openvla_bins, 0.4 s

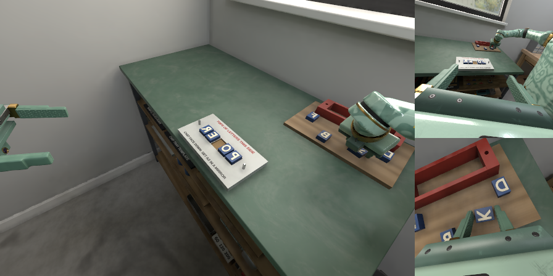R 455 29 527, 51 38 77, 46 63 -62, 47. L -276 -10 314, 93 -7 36, 30 70 -65, 110. Base. Camera 433, 0 -69 -72

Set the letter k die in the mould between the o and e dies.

128 128 129 128 128 128 79 128 128 128 128 128 128 255 128 128 128
